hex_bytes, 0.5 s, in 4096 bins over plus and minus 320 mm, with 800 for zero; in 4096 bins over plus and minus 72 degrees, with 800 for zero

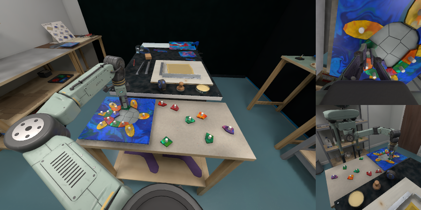R -198 453 510, 0 100 0, 32 0 -95, 9. Base. Camera 494, 0 67 74, 100 0 0

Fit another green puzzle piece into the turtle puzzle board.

7FD7FC8058007FF7F7D4C800800800
